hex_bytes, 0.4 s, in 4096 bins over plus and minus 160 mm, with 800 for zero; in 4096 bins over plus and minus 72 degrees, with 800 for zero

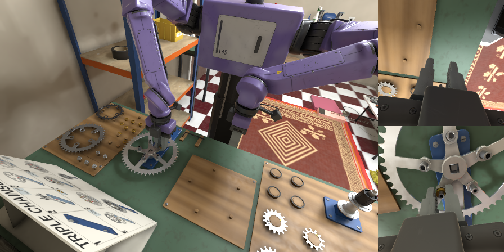R -65 492 452, 0 100 0, -90 0 43, 16. L 192 419 426, 0 100 0, 42 0 91, 24. Base. Camera 546, 5 65 75, 100 -8 0

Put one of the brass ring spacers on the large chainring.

8027FF806800800800AA7800800800800800800BE5800800800
